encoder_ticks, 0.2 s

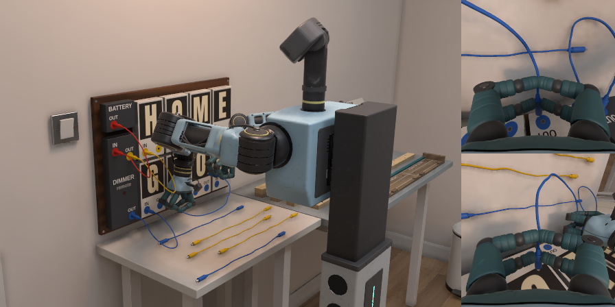R joints 80 51 -88 98 104 -62 -48, 496 -115 136, 2 51 -86, 0 86 51, 0, tips 19 -4 107, 19 6 107, -19 10 106, -19 -10 106. L joints 95 8 -120 72 97 -74 -29, 517 68 59, 3 20 -98, 3 98 20, 0, tips 19 4 107, 19 -5 107, -19 -10 106, -19 10 106. Torso joints 705. Base. Camera -683 1263 741, 61 -75 -27, -77 -63 1
2955,2626,1043,3164,3231,1342,1500,0,19,-4,107,19,6,107,-19,10,106,-19,-10,106,3127,2138,687,2872,3149,1210,1714,0,19,4,107,19,-5,107,-19,-10,106,-19,10,106,705,0,0,2048

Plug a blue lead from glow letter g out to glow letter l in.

2955,2626,1043,3164,3231,1342,1500,0,19,9,94,19,-14,87,-19,-9,88,-19,9,88,3120,2140,689,2843,3148,1208,1682,0,19,-8,95,19,13,87,-19,10,87,-19,-9,87,705,0,0,2048
